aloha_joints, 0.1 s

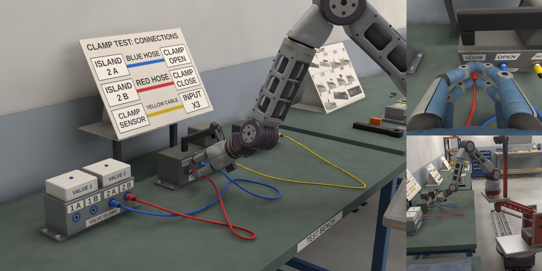R joints -30 41 117 53 -41 70, 896 206 70, 82 -14 -56, -17 -99 0, 0, tips 18 -4 145, 18 5 146, -18 9 147, -18 -9 147. Torso joints 435. Base. Camera 185 1426 620, 47 -83 -31, -87 -49 1
[-0.519, 0.721, 2.048, 0.929, -0.712, 1.214, 0.00, 0.018, -0.004, 0.145, 0.018, 0.005, 0.146, -0.018, 0.009, 0.147, -0.018, -0.009, 0.147, 0.435, 0.000, 0.000, 0.000]

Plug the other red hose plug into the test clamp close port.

[-0.504, 0.733, 2.018, 0.922, -0.705, 1.204, 0.00, 0.018, 0.030, 0.120, 0.018, -0.041, 0.105, -0.018, -0.040, 0.104, -0.018, 0.040, 0.105, 0.435, 0.000, 0.000, 0.000]
